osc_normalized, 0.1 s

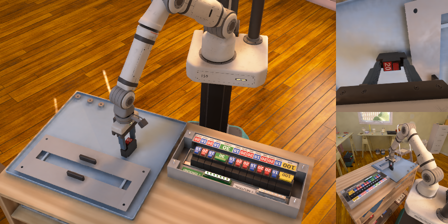R 553 -289 870, 0 0 -100, 94 -35 0, 52. Base. Camera 1563 72 2003, -72 -14 -68, -18 98 -2

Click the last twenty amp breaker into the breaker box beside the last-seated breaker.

[0.000, -0.001, -0.007, 0.000, 0.000, 0.000, 0.78, 0.000, 0.000, 0.000]
